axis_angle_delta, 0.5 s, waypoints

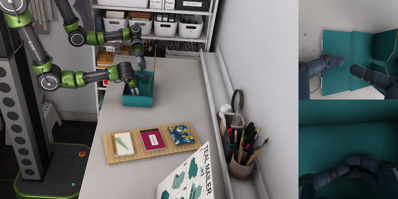R 556 -32 3, 31 11 -94, 6 -99 -10, 0, tips 0 -6 127, 12 3 130, -12 3 126. L 567 184 32, 28 -38 -88, -8 -92 38, 27, tips 0 12 123, 12 -15 126, -12 -51 140. Base. Camera 608 -1319 923, 0 81 -59, 100 3 5

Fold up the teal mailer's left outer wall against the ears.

right position: -0.1 0.0 -1.1; rotation: 1.00 0.00 0.01 0.8; gripper: 0.0; thumb: 0.0 0.4 -0.2; index: 0.0 -0.4 -0.3; middle: 0.0 -0.3 0.2
left position: -0.1 -3.5 0.3; rotation: 0.75 -0.55 0.37 15.4; gripper: 2.3; thumb: 0.0 0.5 0.1; index: 0.0 -0.4 0.2; middle: 0.0 2.3 -0.1
base: 0.0 0.0 -0.1
